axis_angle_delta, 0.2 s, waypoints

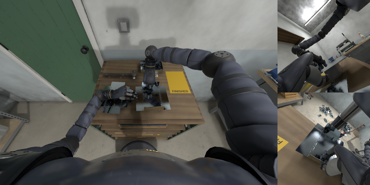R 535 -83 97, 19 -1 -98, -98 3 -19, 0, tips 14 38 123, 25 51 124, 7 52 123, -10 43 56, -22 42 50. L 440 32 84, 3 -84 -54, -2 54 -84, 25, tips 15 -27 124, 24 -67 126, 6 -67 125, -10 -40 66, -21 -39 59. Base. Head 0 56. Camera 122 1 615, 56 0 -83, 0 -100 0

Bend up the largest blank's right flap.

right position: 0.0 -0.1 0.0; rotation: -0.39 -0.92 -0.02 0.2; gripper: 0.1; thumb: -0.1 -0.2 0.0; index: 0.0 0.2 0.0; middle: -0.1 0.2 0.0; ring: -0.1 -0.1 0.0; little: 0.1 -0.1 0.1
left position: -0.1 -2.7 -0.2; rotation: -0.37 0.02 0.93 1.2; gripper: 1.9; thumb: 0.0 -0.4 0.0; index: 0.0 0.5 0.0; middle: 0.0 0.4 0.0; ring: 0.0 0.0 0.0; little: 0.0 0.0 0.0
base: 0.0 0.0 0.0
head: 0.1 -0.1
